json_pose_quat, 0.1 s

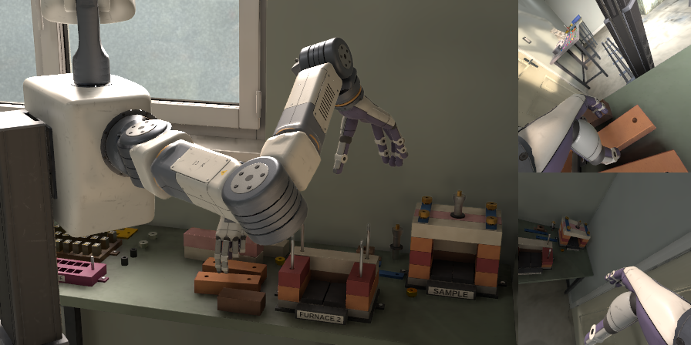R 420 -381 491, 0 0 -100, 100 0 0, 96, tips 15 -12 123, 21 106 124, 4 106 125, -13 107 122, -28 104 102. L 436 167 83, 0 0 -100, 66 75 1, 67, tips 15 -6 124, 24 -88 125, 6 -87 125, -10 -40 66, -21 -39 60. Base. Camera -459 -1431 896, 50 81 -30, 85 -53 0
{"right": {"position": [0.420, -0.381, 0.491], "rotation": [0.001, -0.708, -0.707, 0.000], "gripper": 0.096, "thumb": [0.015, -0.012, 0.123], "index": [0.021, 0.106, 0.124], "middle": [0.004, 0.106, 0.125], "ring": [-0.013, 0.107, 0.122], "little": [-0.028, 0.104, 0.102]}, "left": {"position": [0.436, 0.167, 0.083], "rotation": [0.001, 0.353, 0.936, 0.002], "gripper": 0.067, "thumb": [0.015, -0.006, 0.124], "index": [0.024, -0.088, 0.125], "middle": [0.006, -0.087, 0.125], "ring": [-0.010, -0.040, 0.066], "little": [-0.021, -0.039, 0.060]}, "base": [0.000, 0.000, 0.000]}

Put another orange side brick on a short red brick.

{"left": {"position": [0.435, 0.168, 0.071], "rotation": [0.001, 0.357, 0.934, 0.000], "gripper": 0.066, "index": [0.024, -0.087, 0.125], "middle": [0.006, -0.088, 0.125]}}
